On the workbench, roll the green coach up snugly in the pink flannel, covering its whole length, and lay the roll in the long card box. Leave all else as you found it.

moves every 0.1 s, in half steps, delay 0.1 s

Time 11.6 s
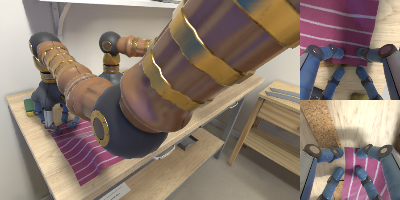C531 R472610405500600500495500400046t500467678i533500678m500533678r467500678e573527380 L431608376500600501503501400046t500533679i532501678m499468678r467500679e500536296

R504504498t500504501i497500501m500496501r504500501 L502504498t500495500i497499501m501504501r505500500
R504502496t500505500i496500500r505500500 L504502498t500495500i496499501r505500500
R504504494t500506500i495500500m500495500r506500500 L508502498t500495500i495499500m501505500r506500500
R504504492t500506500i495500500m500495500r506500500 L510504498t500495500i495499500m501505500r506500500
R504502490t500505500i496500500m500495500r505500500 L510502498t500495500i495499500m501505500r506500500
R504504488t500506500i495500500m500495500r506500500 L512504498t500495500i495499500m500505500r501500499
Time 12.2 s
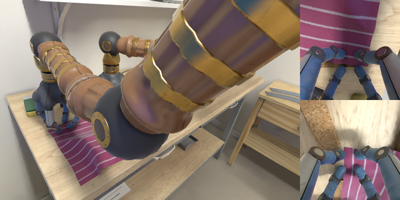C531 R472609404500600500495500400033t500474679i527500679m500527679r473500679e573527380 L432608376500600500503500400033t500526679i528501679m500473679r472500680e501536296

R504504490t500506500i495500500m500495500r506500500 L514504500t500495500i494499500m500506500
R504502490500500500500t500506499i496500500m500496500r506500499 L514504500t500495500i494499500m500506500
R504504488t500506499i495500500m500495500r506500499 L514504500t500495500i495499500m500506500
R504502490t500505500i496500500m500496500r505501500 L514504498t500495500i495500500m500506500
R504502492t500504501i496501501m500497501r504501501 L512504498t500495500i495500500m500506499
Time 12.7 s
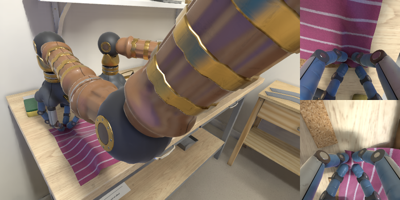C531 R472610402500600500495500400015t500483678i520499678m500518678r482499678e574528379 L434608376499600500503500400017t500518679i520500679m500481679r469500680e502537295

R504502492t500504500i496501501m500496501r505500500 L512504498t500495500i495501500m500506499
R504502492t500505500i496501501m500496501r505500500 Lt500495500i495501500m500506499
Rt500506499i495501500m500495500r506500499 L508504500t500495500i495501500m500505500
R506504496t500507499i494501500m500494500r502500499 L508504500t500495500i495500500m500505500
Rt500502498i493500499m500497499 L508504498t500495500i495500500m500506501
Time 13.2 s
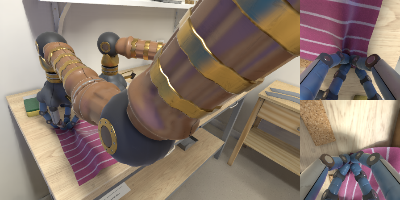C531 R472609401500600501495501400007t500488681i514500680m500514680r486500680e574528379 L435608375499600500503500400000t500509679i513500679m500489679r469500681e503538295

R506506496i494501499 Lt500494501i494500500m501507501
Rt500508496i493501496m501492496r510501496 Lt500493500i492500501m501508500
R504506496t500511496i490501494m501488494r514501494 L506508498i490501499m501507498
Rr513501494 L506510498t500493497i490501497r503500499
R504502496 L508508496t500488494i488501492m503513494r508500497
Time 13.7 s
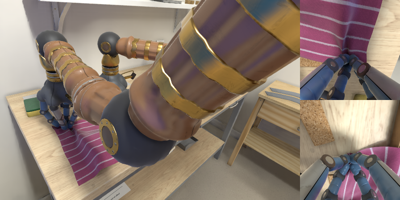C531 R472609400500600500495500400004t500489680i511499680m499513680r486499681e574528379 L436607375499600500503500400000t500508683i511499683m497492683r473500679e503538295

R508498494 L510504494t500487494i486501491m503513494r509500497
R512482490 L514486490
R516462485i490501494 L519466483m504512494
R519450483r513500493 L521452483r502500499
R521448481 L521448483i485502493
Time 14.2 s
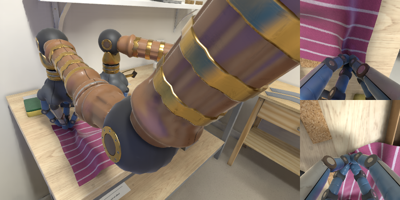C531 R473605398500600500495500400003t500490681i512499680m500513681r486500681e577531378 L438604373500600500503500400000t500507683i511498683m496494682r481500677e506540293

R519450483 L519450483t500488494
R518458485 L518456485
R512468490 L512468490t500491494i487502491m504509492r501500499
R508480492 L508480494t500493493i486502491
R506490496 L506490498t500495495i489502494m504506494r498500501
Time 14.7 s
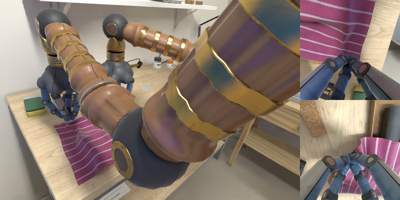C531 R478593394499600501495500400003t500490681i512499680m500513681r486500681e581533376 L442592369499600500503500400000t500507682i511498683m496493682r481500676e508541290

L504496498i490502494m504506495
hold
Lt500495496
Lt500496497i491501495m504506497
R502502502 L500498502t500504498i499501497m504498498r497500500
R500506506 L498496506t500516500i513501498m504483500r491500501
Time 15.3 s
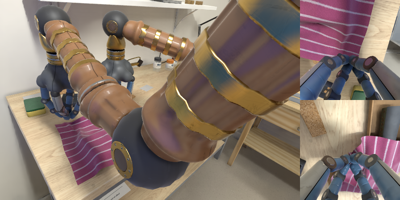C531 R478592393500600500495500400003t500490681i512499680m500513681r486500681e581533376 L442591369500600500503500400000t500508680i511498681m496492679r479500677e508541290

R498514510 L494494512t500525500i523501499m503474501r488500502
R498520514 L491494516500502500500t500521500i521500500m501476501r490500502
R499524516 L489492516m500486500
R499524516 L491492516i505500500
R497524516 L489492518
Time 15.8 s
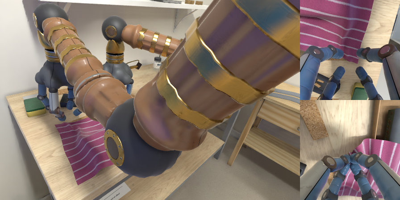C531 R477597397500600500495500400003t500490681i512499680m500513681r486500681e580532377 L440590372500600500502500400047t500534679i533499679m500467679r467500679e505539293

R496524514 L489494518i500501500
R498524514 L491494516500502500500t500499500
R498520514 L491492516
R498514512 L494494512m500501500
R500508506 L496496508
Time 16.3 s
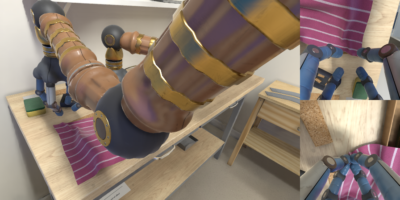C531 R476604401500600500495500400003t500490681i512499680m500513681r486500681e578531379 L436589377500600499501499400049t500534679i534500679m500465679r466500679e501536297

L500496502
R504498500
R504498500
hold
hold
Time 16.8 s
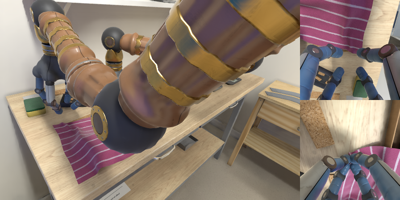C531 R475605402500600500495500400003t500490681i512499680m500513681r486500681e578530379 L435588378500600500501500400048t500534679i534500679m500466679r466500679e500535298

hold
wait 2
L504508500
L504520500
L504536498
L504550496
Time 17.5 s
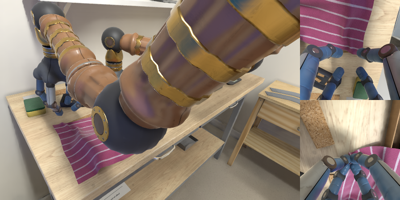C531 R475605402500600500495500400003t500490681i512499680m500513681r486500681e578530379 L435591378500600499501499400048t500534679i534500679m500466679r466500679e501535298

L506558496
L506556498
L506544500
L504532500
L504520498
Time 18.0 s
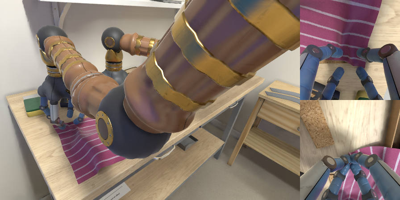C531 R475605402500600500495500400003t500490681i512499680m500513681r486500681e578530379 L436605378500600499501499400048t500534679i534500679m500466679r466500679e502536297

L504512498
hold
Lm500499500
hold
Li499499499
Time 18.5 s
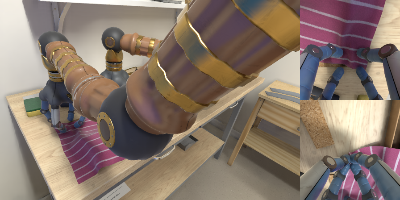C531 R475605402500600500495500400003t500490681i512499680m500513681r486500681e578530379 L436608378500600500501500400048t500534679i535500679m500466678r466500679e502537297

Lt500498500i496499499m500502500r502500500
Lt500495500i494499499m500504500r505500500
hold
Lt500495500m500504500r505500500
Lt500495500i498499499m500504500r505500500
L502504500500498500500t500495500m500504500r505500500
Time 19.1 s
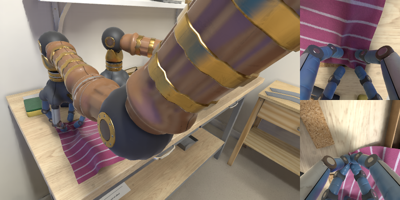C531 R475605402500600500495500400003t500490681i512499680m500513681r486500681e578530379 L436608378500600500501500400037t500528679i534501680m500471678r471500679e503537297

Lt500495500m500504500r505501500
L504504498t500495500i498499499m500504500r505501500
Lt500496500m500504500r505501500
Lt500496500m500504500r504500500
Lt500496500m500504500r504500500
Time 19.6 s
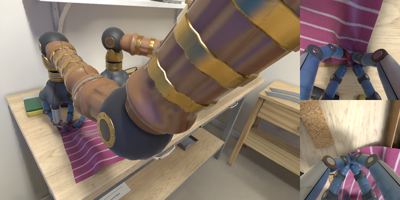C531 R475605402500600500495500400003t500490681i512499680m500513681r486500681e578530379 L436608378500600499501499400023t500519678i534501679m500477679r479500678e503537297

Lt500496501i499499500m500504501r504500501
Lt500496501m500504501r504500501
Lt500496500m500505500r504500500
Lt500495500m500506500r505500500
Lt500495500m500506500r505500500
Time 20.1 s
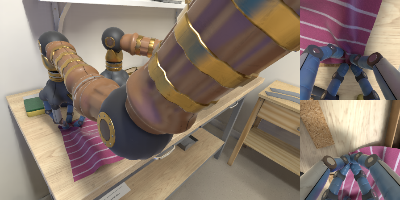C531 R475605402500600500495500400003t500490681i512499680m500513681r486500681e578530379 L436608378500600500501500400009t500512679i534501679m500483679r485500679e502537297

Lt500495500m500506500r502501500
Lt500500499m500506499r500501499
Lm500507499
Lm500508501
Lm500507501
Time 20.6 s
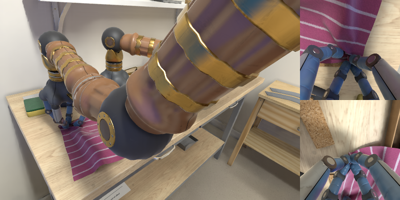C531 R475605402500600500495500400003t500490681i512499680m500513681r486500681e578530379 L436608378500600500501500400000t500511679i533500679m500491679r485499679e502537297

Lt500498499i498500499m500506500r502501499
Lt500494497i493500497m499505494r507500496
Lt500493497i492500497m500506493r509500496
hold
L506504498t500494497
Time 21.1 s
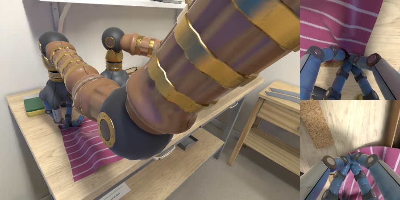C531 R475605402500600500495500400003t500490681i512499680m500513681r486500681e578530379 L436608378500600500501500400000t500511679i527500677m501496678r486498678e503537297

L508504500
L510504500i499500500
L510504500
L510504500
L510504500
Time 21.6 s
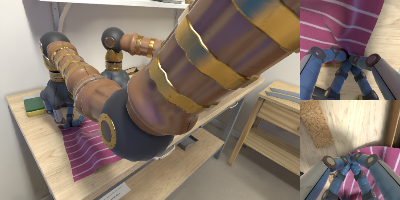C531 R475605402500600500495500400003t500490681i512499680m500513681r486500681e578530379 L437608378500600500502500400000t500511679i525500676m502496678r486498678e503537296

L510504500
L510504502
L510504502
L510504500
hold
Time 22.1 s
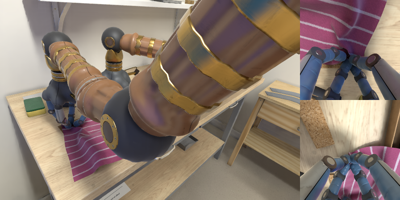C531 R475605402500600500495500400003t500490681i512499680m500513681r486500681e578530379 L438608378499600500502500400000t500511679i525500676m503496678r486498678e504537296

L508504500
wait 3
L506502498
hold
hold
L506502500
hold
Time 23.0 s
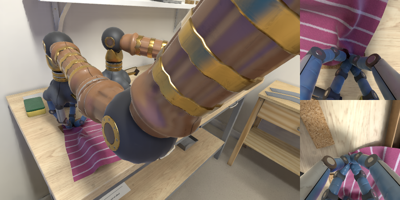C531 R475605402500600500495500400003t500490681i512499680m500513681r486500681e578530379 L439608378500600500502500400000t500511679i525500676m503496678r487498678e504538296

L506502498
L508498496
L512484492
L514470490
L516460487
L516460485
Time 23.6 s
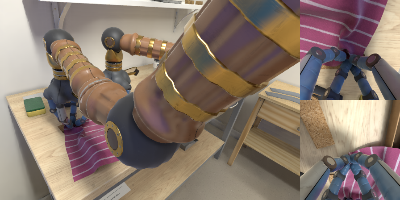C531 R475605402500600500495500400003t500490681i512499680m500513681r486500681e578530379 L440605377500600500501500400000t500511679i525500676m503496678r487498679e506539295

L512468490
L508480494
L506492498
hold
hold
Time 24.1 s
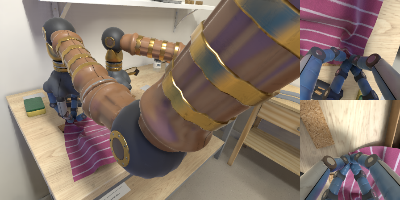C531 R475605402500600500495500400003t500490681i512499680m500513681r486500681e578530379 L443598374500600500502500400000t500511679i525500676m503496678r487498679e507540293

hold
hold
hold
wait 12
R510486496502500502500 L508486494
R516470489 L516474485502502502500
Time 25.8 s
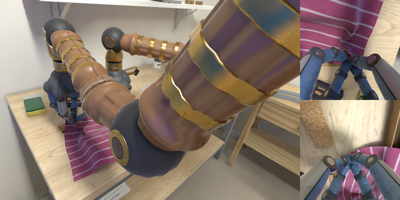C531 R475605402500600500495500400003t500490681i512499680m500513681r486500681e578530379 L443598375500600500501500400000t500511679i525500676m503496678r487498679e507540293

R527446479502500504500 L527456475504502504500
R539426473504498504500 L537438467504502506500
R545414468506498504500 L545428460504502506500
R541416469506498504500 L543430460504504506500
R527446481504500502500 L527456475
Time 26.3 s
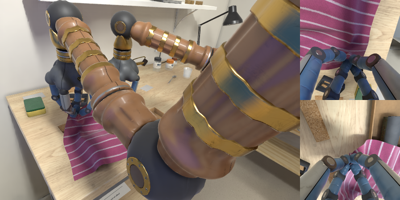C531 R483589396496600504496504400003t500490681i512499680m500513681r486500681e587537375 L450585367496600504500504400000t500511679i525500676m503496678r487498679e515545286

R512478492 L512482490500500500500
R504492498 L504492498
R504492498 L504492498
R506490498 L506492496
R508488496 L508490494
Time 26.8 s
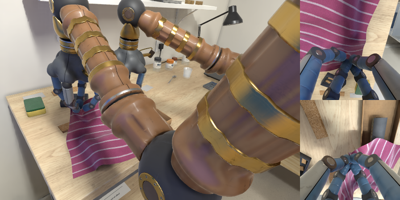C531 R486581393495600506496506400003t500490681i512499680m500513681r486500681e590539374 L453578364494600505499505400000t500511679i525500676m503496678r487498679e518546283

R510488494502500502500 L508490494
R508490496 L508490496
R508492498 L506492496
R506490498 L506492496502502502500
R506490496 L506492496
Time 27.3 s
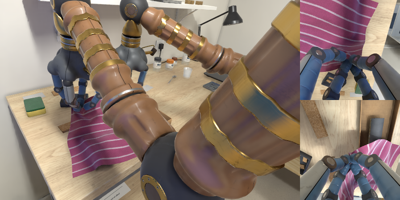C531 R488578392494600507496507400003t500490681i512499680m500513681r486500681e591539373 L455576362494600505499505400000t500511679i525500676m503496678r487498679e518546283

R508490496 L508490496
R508490496 L508490496
R508490496500498502500 L508492496
R506490496 L506492496
R506490498502500500500 L506488498502500502500e492500496
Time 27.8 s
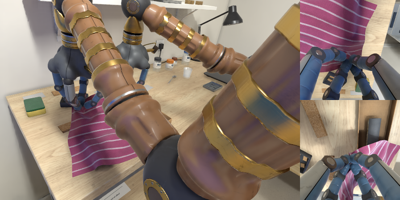C531 R489576391493600507496507400003t500490681i512499680m500513681r486500681e591540373 L456574362494600506498506400000t500511679i525500676m503496678r487498679e520547282

R506490498 L504484502e478496489
R508490496 L502484504502500502500e465494481
R508490496500500502500 L504488500e461494475
R506490496 L508494492e463494471
R506490496 L510496488e463492467
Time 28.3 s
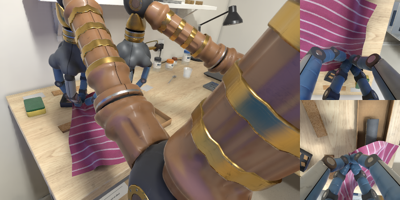C531 R490574391493599508496507400003t500490681i512499680m500513681r486500681e592540372 L457571362492599508498508400000t500511679i525500676m503496678r487498679e514546278

R510486496502500500500 L512490490e455488466
R514482494 L514484490e447486462
R514480494502500502500 L514484490e453486464
R514480494 L514484490502502500500e463486471
R514478494e502498512 L514480492e467488477
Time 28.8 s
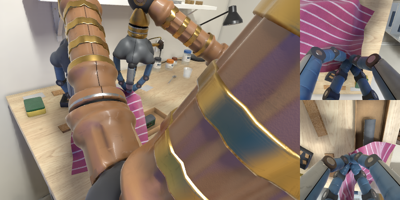C531 R492570389492599509496509400003t500490681i512499680m500513681r486500681e593541372 L459569359491599508498508400000t500511679i525500676m503496678r487498679e504544267

R514478494502500502500e507492536 L514480492502500500500e465486479
R512478494e510486556 L514482494e465486479
R512478494e510480568 L514482494500500500500e469486483
R518478493500500500500e513474576 L514478492500500502500e467484481
R528466491502500502500e519464591 L526464487502502502500e453474468
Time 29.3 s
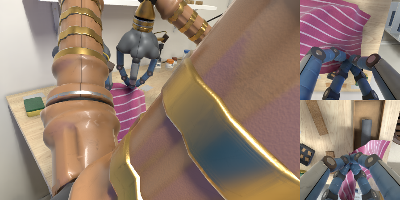C531 R495564387490599511496511401003t500490681i512499680m500513681r486500681e596539381 L462564357490599510497509400000t500511679i525500676m503496678r487498679e497541261

R537450485502500504500e520452605 L535452481504502504500e439464458
R545444482502500504500e518444607 L541444477504500504500e433458458
R551440482502498504500e516436606 L547438476506500502500e429452466
R555436484502498504500e511430600 L551436478506500502500r507502496e427446475
R556444490502500502500e513436580 L550446486504500504500e436450488
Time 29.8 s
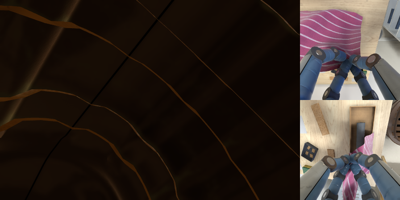C531 R504551383485598516496515401003t500490681i512499680m500513681r486500681e602526407 L471551352486598514496514401000t500511679i525500676m503496678r487498679e482532250

R550458496502500500500e514448560 L546458494502502502500e450458504
R542470503500500500500e516456549 L540470505502502500500e462468513
R536478509500500500500e520458547 L536478509502500500500e471476519
R534482511500500500500e522458545 L534482511502500500500e475480521
R532484509500500500500e519458541 L532484511502500502500e477480521
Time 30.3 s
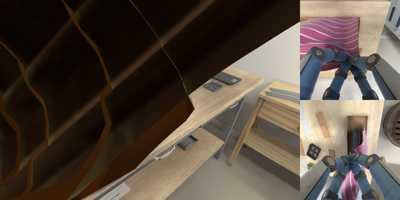C531 R517541383483597519495518402003t500490681i512499680m500513681r486500681e608512424 L482541350483597517496517402000t500511679i525500676m503496678r487498678e469522250

R524488507500500500500e515464533 L524488507e479482517
R516492503e509474524 L516492503e482482509
Re504486512 Le488490504
hold
hold
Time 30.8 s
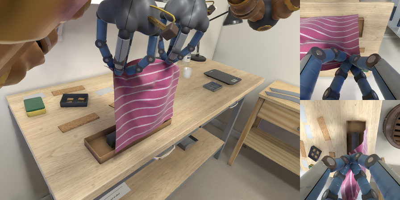C531 R522539384482597519495519402003t500490680i512499680m500513681r486500681e611504432 L487539352482597518496518402000t500511679i525500676m503496678r487498678e464517254

R502498500
hold
hold
hold
hold
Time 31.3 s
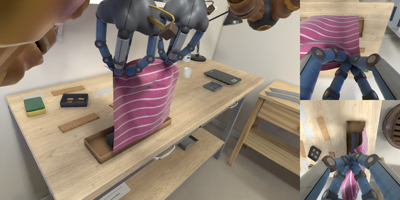C531 R522539385483597519495518402003t500490680i512499680m500513681r486500681e611504432 L487539352482597518496518402000t500511679i525500676m503496678r487498678e464517254

hold
hold
hold
hold
R500500502e500488508 L502498502e488492498
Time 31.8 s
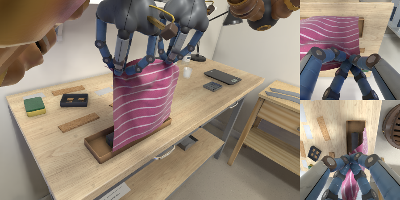C531 R522539385483597519495518402003t500490680i512499680m500513681r486500681e611504432 L487539352482597518496518402000t500511679i525500676m503496678r487498678e464517254

R498500504e499478516 L498500504e482480499
R494500506e497474518 L494500506e478476501
R490502508500498502500e497472518 L488500510e476474503
R488502512e497472518 L486500512e478474503
R488502514e497472516 L486500512502498500500e478474503
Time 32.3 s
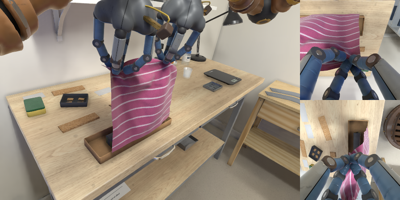C531 R519539386482596519496519402003t500490680i512499680m500513681r486500681e611499435 L485539355482597518496517402000t500511679i525500676m503496678r487498678e460512254

R488502514e495472516 L488500514e480472505
R488504512500498500500e495470516 L488502512e478472505
R490514510e497466516 L490514510500500500500e478468501
R494528508e499468516 L492528508e476464495
R498544504e506490506 L496542504e472456491
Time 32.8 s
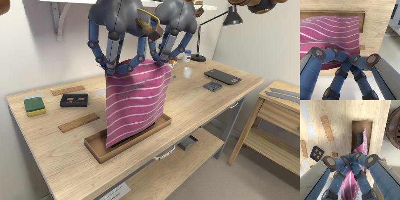C531 R516542390482596519497519402003t500490681i512499680m500513681r486500681e609490440 L481542358482597518497518402000t500511679i525500676m503496678r487498678e454504255

R500558500e512514496 L500556500e484472487
R502564500500500502500 L502564498502500500500e503502484
R500568502502500504500 L502568500504500502500e515522483
R494576508506500508500 L494576508508500506500e519528483
R487584516510500510500 L486584514510500510500e525534481
